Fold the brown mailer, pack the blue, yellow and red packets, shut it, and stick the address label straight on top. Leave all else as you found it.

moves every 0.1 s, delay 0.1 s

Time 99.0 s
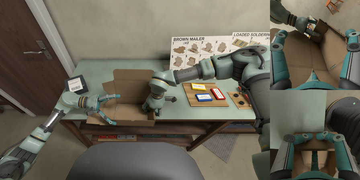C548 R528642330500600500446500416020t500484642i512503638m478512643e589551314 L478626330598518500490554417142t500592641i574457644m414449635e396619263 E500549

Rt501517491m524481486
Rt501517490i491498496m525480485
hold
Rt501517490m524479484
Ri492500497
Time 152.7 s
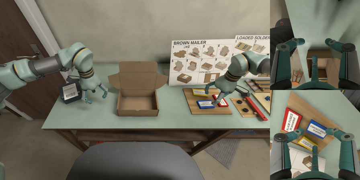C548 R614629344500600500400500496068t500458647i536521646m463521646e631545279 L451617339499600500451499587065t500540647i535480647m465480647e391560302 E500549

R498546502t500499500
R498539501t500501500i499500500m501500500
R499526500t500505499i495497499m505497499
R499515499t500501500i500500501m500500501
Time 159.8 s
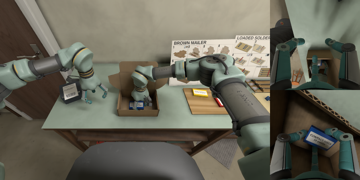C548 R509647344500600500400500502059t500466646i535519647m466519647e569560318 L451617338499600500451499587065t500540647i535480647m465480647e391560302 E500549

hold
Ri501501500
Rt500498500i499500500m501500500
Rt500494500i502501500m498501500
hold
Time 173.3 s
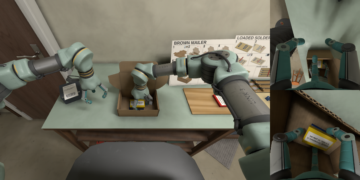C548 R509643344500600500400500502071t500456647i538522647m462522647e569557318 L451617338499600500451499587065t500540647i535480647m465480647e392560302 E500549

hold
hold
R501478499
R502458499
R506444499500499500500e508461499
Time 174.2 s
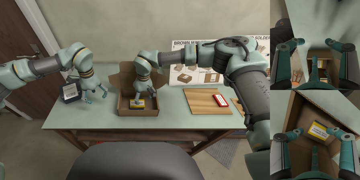C548 R513626344500600500400500500071t500456647i538522647m462522647e575544318 L451617338499600500451499587065t500540647i535480647m465480647e392560302 E500549

R562490497500476500500
R566495497500475500500
R568497498500474500500
R568498498500474500500
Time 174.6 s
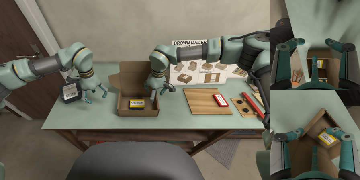C548 R530622344500600500403500476071t500456647i538522647m462522647e590539312 L451617338499600500451499587065t500540647i535480647m465480647e391560302 E500549

R569499499499475500500
R568499500499475500500
R568500501500475499500
R567501503500475499500e534495474
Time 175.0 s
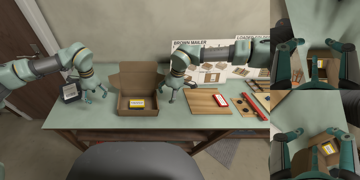C548 R551622343499600500413499450071t500456647i538522647m462522647e605538304 L451617338499600500451499587065t500540647i535480647m465480647e391560302 E500549

R568502503500475499500
R567502505500475500500
R567502506500476500500
R567504507500476500500
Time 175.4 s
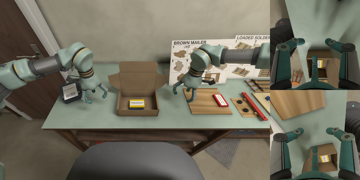C548 R573623345500600500430500429071t500456647i538522647m462522647e616537295 L451617339499600500451499587065t500540647i535480647m465480647e391560302 E500549

R567504507500476499500
R567505509501476499500
R567505509501476499500
R567505509500475500500
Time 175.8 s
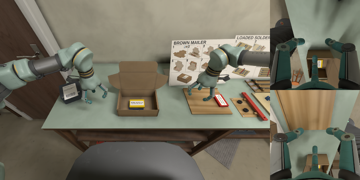C548 R594624347500600499451499413071t500456647i538522647m462522647e623539288 L451617339499600500451499587065t500540647i535480647m465480647e391560302 E500549

R567505509500475500500e507515494
R566505509500475500500
R566505510501476499500
R566505510501476499500
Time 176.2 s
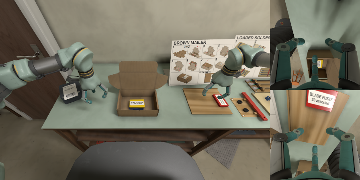C548 R615626351499600499475499403071t500456647i538522647m462522647e626543285 L451617339499600500451499587065t500540647i535480647m465480647e391560302 E500549

R563505509501477499500
R545503506500483499500
R525501502
hold
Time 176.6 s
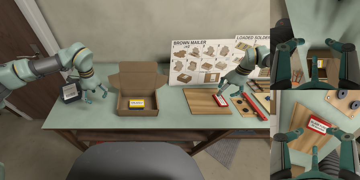C548 R635629354500600500499500400071t500456647i538522647m462522647e625547287 L451617339499600500451499587065t500540647i535480647m465480647e391560302 E500549

R502498499501498500500
hold
hold
hold
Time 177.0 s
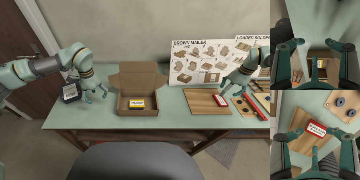C548 R637629354500600500503500400071t500456647i538522647m462522647e625548287 L451617339499600500451499587065t500540647i535480647m465480647e391560302 E500549

R498519499
R498537500500499499500
R497545500
R498539500t500501500i499500500m501500500
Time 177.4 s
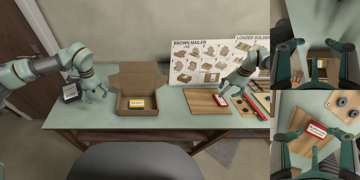C548 R637633355500600500504500400071t500456647i538522647m462522647e624551288 L451617339499600500451499587065t500540647i535480647m465480647e391560302 E500549

R498526499t500504499i495497499m506497499
R499515498t500501500i499500500m501500500
Rt500504499i495497499m505497499
Rt500500501i501500500m499501500
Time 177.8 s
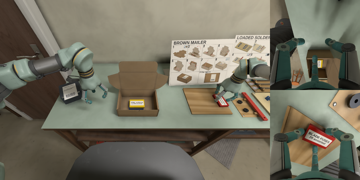C548 R637644355500600500504500400066t500459646i535520646m465520647e622558290 L451617338499600500451499587065t500540647i535480647m465480647e391560302 E500549

hold
Rt500499500i500500501m501500500
Rt500504499i494497499m505497499
Rt500509498i489494498m511494498
Rt500512497i485492496m515491496
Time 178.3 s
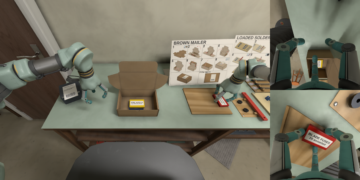C548 R637645355500600500504500400062t500461646i534519646m466519646e621558291 L451617339499600500451499587065t500540647i535480647m465480647e391560302 E500549

Rt500508498i488494497m512493497
Rt500509498i486493496m513493496
Rm514493496
hold
R499497498
R499492498
R499485498
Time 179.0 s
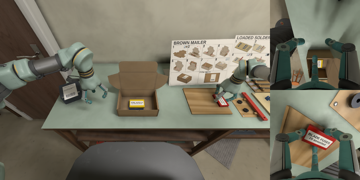C548 R637645355500600500504500400059t500463646i533518646m467518646e621558291 L451617339499600500451499587065t500540647i535480647m465480647e391560302 E500549

R498474498
R498467498
R499471498
hold
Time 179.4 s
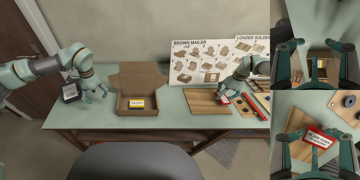C548 R637638355500600500504500400059t500463646i533518646m467518646e623554289 L451617338499600500451499587065t500540647i535480647m465480647e391560302 E500549

hold
hold
hold
hold
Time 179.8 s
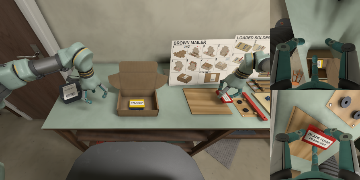C548 R637635355500600500504500400059t500463646i533518646m467518646e624552289 L451617339499600500451499587065t500540647i535480647m465480647e391560302 E500549

Rm515494496
R497497498
R496497498
hold
hold
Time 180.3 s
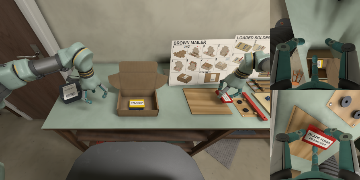C548 R637635355500600500504500400059t500463646i533518646m467519646e624552289 L451617339499600500451499587065t500540647i535480647m465480647e391560302 E500549

hold
R478493495500507500500
R457489491500515500500
R439486488500521500500i485494496
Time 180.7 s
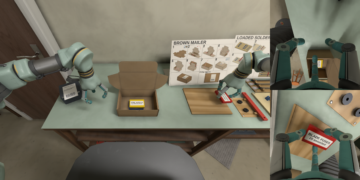C548 R634634354500600500501500400059t500463646i533518646m468519646e624551288 L451617338499600500451499587065t500540647i535480647m465480647e391560302 E500549

R433485486500524500500
R431484486500524500500
R431485486500525501500e494485506
R431485486500525501500
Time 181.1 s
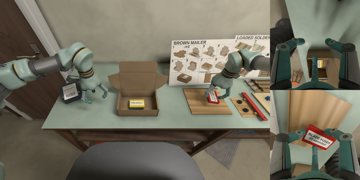C548 R613630351501600500476500403059t500463646i533519646m467519646e626546286 L451617339499600500451499587065t500540647i535480647m465480647e391560302 E500549

R431485486500525501500
R431485486499525500500
R431485487500525500500
R431487489500525500500
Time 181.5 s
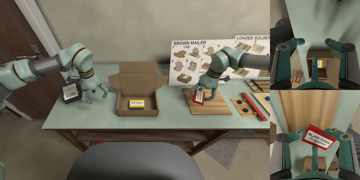C548 R592626347500600500451500413059t500463646i533519646m467519646e624542288 L451617339499600500451499587065t500540647i535480647m465480647e391561302 E500549

R431488489500525501500
R431490490500525501500
R431490492500525501500
R431492493500526500500
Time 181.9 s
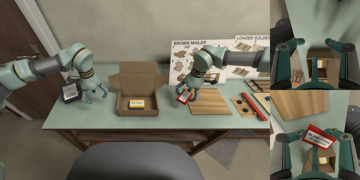C548 R570623345500600500430500429059t500463646i533519646m467519646e617540295 L451617339499600500451499587065t500540647i535480647m465480647e391561302 E500549

R431493494500526500500e458500531
R430494495500526501500e454501531
R430496496500527501500
R430497497500527501500
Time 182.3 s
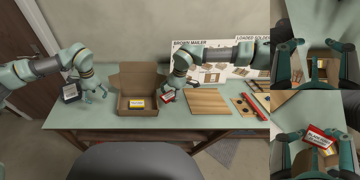C548 R549621343500600500413500451059t500463646i533519646m467519646e606540304 L451617339499600500451499587065t500540647i535480647m465480647e391560302 E500549

R430498498500527501500
R430498499500526501500i485495496m515495496
R431500500500526500500
R437507500500525500500
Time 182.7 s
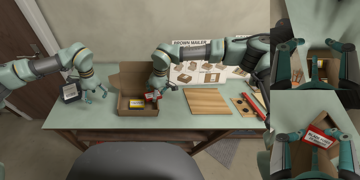C548 R527621343500600500402500478059t500463646i533519646m467519646e590541312 L451617338499600500451499587065t500540647i535480647m465480647e391560302 E500549

R446516500500522500500
R463532499500515501500
R478543499
R490544499
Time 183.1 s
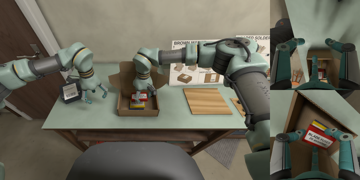C548 R511627344500600499400500500059t500463646i533519646m468519646e574547318 L451617338499600500451499587065t500540647i535480647m465480647e392560302 E500549

R497537499
R499524498
R501513498
R501505498
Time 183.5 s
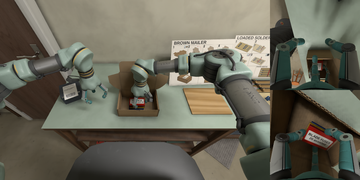C548 R508638344499600500400499502059t500463646i533519646m468519646e571556318 L451617338499600500451499587065t500540647i535480647m465480647e391560302 E500549

Rt500506499i488496497m512496497
Rt500502499i496499499m504499499
Rt500499500i501500500m499500500
R501500499t500498500i502501500m498501500
Rt500499500i501500500m499500500
Rt500498500i501501500m499501500
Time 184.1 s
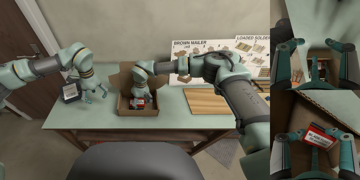C548 R509639344499600500400499502063t500462646i535520646m466520646e571557318 L451617339499600500451499587065t500540647i535480647m465480647e392560302 E500549

Rt500496500i503502500m497502500
hold
Ri501501500
Rt500498500i500501500
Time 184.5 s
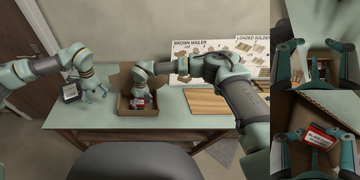C548 R509640344499600500400499502069t500458646i538521646m463521646e571557318 L451617338499600500451499587065t500540647i535480647m465480647e392560302 E500549

hold
hold
Rt500499501
hold
Ri501500500
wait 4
R503499499
R504500499
hold
hold
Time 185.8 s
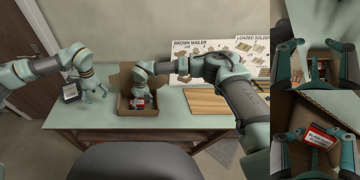C548 R509640344499600500400499502071t500456647i538522646m463522646e571557318 L451617338499600500451499587065t500540647i535480647m465480647e392560302 E500549

hold
hold
R501478499
R503458499t500501499i499500500
R511445498500497500500t500501500
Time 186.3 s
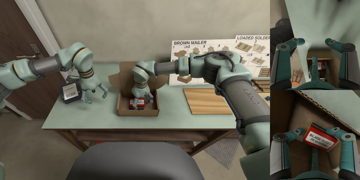C548 R509639344499600500400499502071t500456647i538522646m463522646e572557318 L451617338499600500451499587065t500540647i535480647m465480647e392560302 E500549

R521447496500493499500t500503500i498499500m502499500
R535456494500487499500t500503500i496497500m504497500
R547465493500481500500t500503500i498498500m502499500
R557473492500478500500t500503500i497498500m503498500
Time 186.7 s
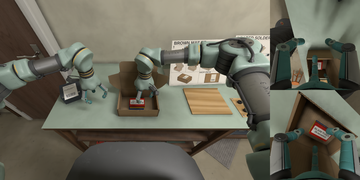C548 R514623344500600500400500496067t500459647i536521646m464521646e578545317 L451617338499600500451499587065t500540647i535480647m465480647e392560302 E500549

R562477492500476500500t500507499i493496499m507496499e550478479
R564479491500475500500t500501500i499500500m501499500e551478475
R564479492500475500500t500504499i494497499m505497499
R564479491499475500500t500501501i499500501m500500501
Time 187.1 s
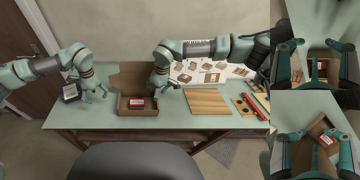C548 R532615341500600501404500471056t500464646i531518646m469518646e594538310 L451617338499600500451499587065t500540647i535480647m465480647e391560302 E500549

R561480491499476499500t500503500i496498500m504498500
R544485493499482499500t500499501i501500501m499501501
R525491495t500499500
hold
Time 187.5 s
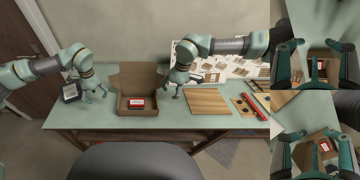C548 R551610339500600500415500448052t500465646i529517646m471517646e608533301 L451617339499600500451499587065t500540647i535480647m465480647e391560302 E500549

hold
hold
hold
hold
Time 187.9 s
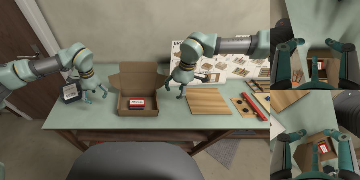C548 R554609339500600499417500444055t500464646i530517647m469518647e610532299 L451617339499600500451499587065t500540647i535480647m465480647e391560302 E500549

hold
R505488502502500514500t500501500i498499500m502499500 L509500501497488494500t500501500m499499500
R510478506504500529500 L517501503493476488500t500502500i502499500m498499500
R513470510505500540500m501499500 L524504504490467483500
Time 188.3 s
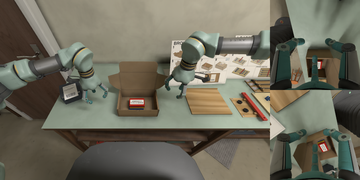C548 R554607339494600500417495444054t500465646i530517647m470518647e611532299 L452617339502600499447502585065t500541647i535480647m465480646e392561302 E500549

R513468513506500545500t500501500i498499500m501499500 L528504505489463481500t500502500m498499500
R507469519506500546500t500503500i497498500m503498500 L528508504489462480500
R500472525506500545500t500505500i496498500m504497500 L526511504489462480500
R489476534506500544500m504498500 L524515503489463480500
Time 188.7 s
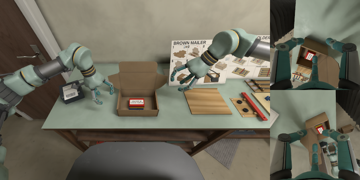C548 R555598344449586505428461443048t500467646i527515647m472516647e626542285 L461619340523597492421524556069t500543647i537479646m463479646e392570301 E500549

R479481541506501543500t500505500i496498500m504498500 L523519502489464480500
R469484547506501543500t500502500i499500500m501500500 L523522501490465481500
R465488548506501541500i498499500m501499500 L522523500490467482500
R472492535505501530500t500502500m502499500 L516516499493475487500
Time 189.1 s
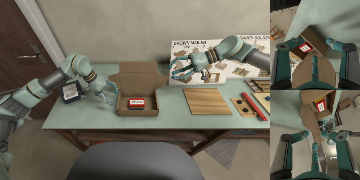C548 R548591357416553510453436439040t500472646i524514647m476514647e627555285 L469625341546589494413546519069t500543647i537479646m463479646e393584296 E500549

R483495520503501518500t500501500 L509509499
Ri499499500
Rt500501500i498499500
Ri500499500
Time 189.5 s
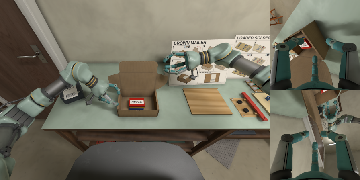C548 R543589364407535512466430437037t500473646i522513647m477513647e621565290 L473629341554584499416554502069t500543647i537479646m463479646e394593291 E500549

Ri501500500
Ri501500500
hold
R498499498
R497499498 L499499499
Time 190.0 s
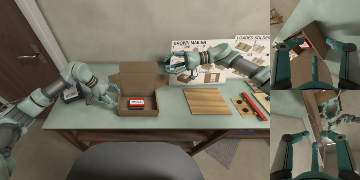C548 R542589365407534512466430437036t500474646i523513647m477513647e621565290 L473629341554584499416554502069t500543647i537479646m463479646e394593291 E500549

hold
hold
hold
hold
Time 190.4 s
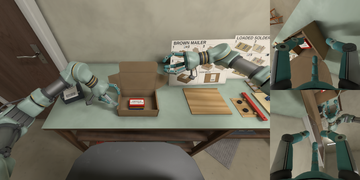C548 R542589365407534512466430437036t500474646i523513647m477513647e621565291 L473629342554584499416554502069t500543647i537479646m463479646e394593291 E500549

R482498499 L500506499
R465498500499500500500 L501512499
R454498500 L501515498
R455498500502499500500 L500514498
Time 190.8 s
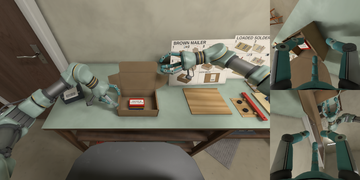C548 R536589365407534512466429438036t500474646i523513647m477513647e619565292 L473631342554584499416554502069t500543647i537479646m463479646e394594291 E500549

R468499500508497499500 L499509499
R482500500515495498500 L499508498500500500500
R494500501520493498500 L500508499
R499500501523492497500 Li500504501m499504501
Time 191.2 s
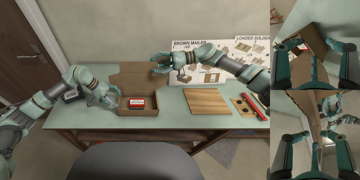C548 R527589366407534511468436430036t500474646i523513647m477513647e615567296 L473633342555583499417555502072t500543647i537475646m463475646e395595291 E500549

R501499501524491497500 L501508498i500505501m499505501
R501499501525491497500 L501508498i500506501m499506501
R501498499525492497500 Li500507501
R501498496525493497500e503502497 Lm498507501
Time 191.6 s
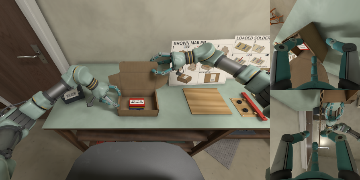C548 R526589366407534512474457413036t500474646i523513647m477513647e614568297 L473633342556583499417556502072t500543647i537475646m464475646e394596291 E500549

R501498493525494497500 L501508498i500508501m498508501
R500498491525495497500 Li500509501
R500498491525495496500 Li500509501m498509500
R500499491525495496500 Li500509501
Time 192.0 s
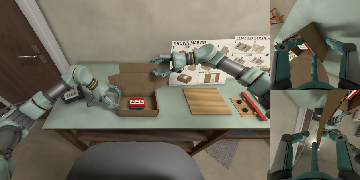C548 R526589365407534515479483404037t500474646i523515647m476512647e616569295 L473633342556583499417556502071t500543647i537476646m463476647e394596291 E500549

R500500492525495495500i500496499m502502500 Li500510501m498509500
R500500491525494495500m503503500
R500501492525494495500i500494499 Lm498509500
R500503492525494495500i499493499 Li501510500
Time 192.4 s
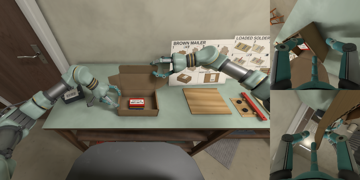C548 R526589362408534519484510402039t500474646i522518647m475510647e619570292 L473633343556583499418556502071t500543647i537477647m463477647e394596291 E500549

R500504492525495494500i499492499 Lm498509500
R500505492525495494500i499491499 Li501510500
R500505493525495493500i500491499m506506500 Lm498509500
R500507494526495493500i500490498m508509499 Li501510500
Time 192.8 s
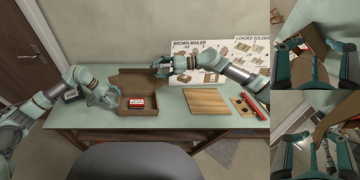C548 R526589360409534522491536407039t500474646i521518647m473508647e621572290 L473632343556583499418556502070t500543647i537478646m463478647e394596291 E500549

R499507494526495493500i500490498m509509499 Li502510500m498509500
R499507495526495492500i501490498m508507499 L499510499
R499507494525495492500i500491498m509507499 Li502511500
R500506494525495492500
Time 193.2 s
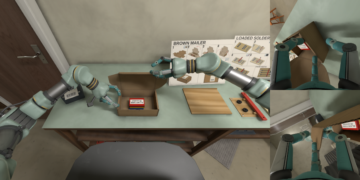C548 R526591358410534526500560420037t500474646i523513647m476512646e622574287 L473632343557582499418557502070t500543647i537478646m463478646e395596291 E500549

R500507495525495492500 Lm497509500
R500507496525495492500m507506499 Li502511501
R500507497525494491500
R500507498525494491500i498494498m507507499
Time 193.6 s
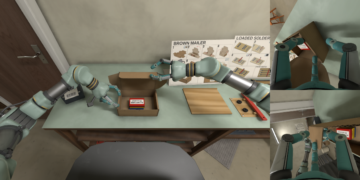C548 R526593356411534531509579439036t500474646i524512647m478512646e624576285 L473632343557582499418557502070t500543647i537478646m463478646e395596291 E500549

R500508498524495491500 Lm497509500
R499507498523495492500i497494498
R499505498517496494500m504508500 Li502511500
R500503499510498496500i497495498
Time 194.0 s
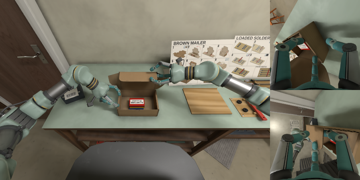C548 R525596355412534534520590461035t500474646i524512647m480512646e624577283 L473632343557582498418557502070t500543647i537478647m463478646e395596291 E500549

hold
Ri496495498m502508500 Lm496509500
Rm502508500
R500499500
